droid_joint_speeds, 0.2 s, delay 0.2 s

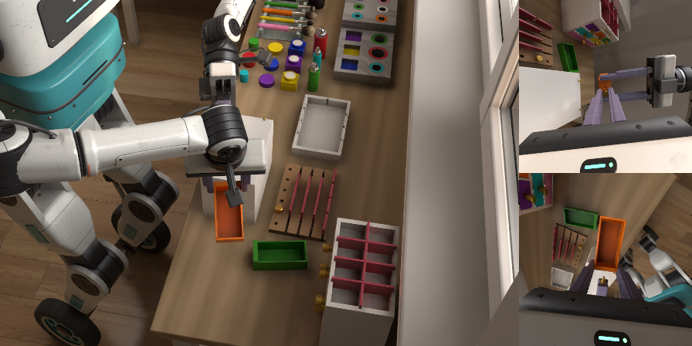R joints 101 32 -105 80 -58 77 103, 491 -102 181, -18 32 -93, -87 -50 0, 49. L joints 64 41 -81 121 -143 32 125, 469 -63 200, 45 -79 -42, 21 -36 91, 15. Torso joints 345. Base. Camera 871 -745 1090, -28 58 -76, 90 44 0

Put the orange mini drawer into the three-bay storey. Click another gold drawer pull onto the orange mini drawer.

[0.00, 0.00, 0.00, 0.00, 0.00, 0.00, 0.00, 0.69, 0.00, 0.00, 0.00, 0.00, 0.00, 0.00, 0.00, 1.00, 0.000, 0.000, 0.000, 0.00]
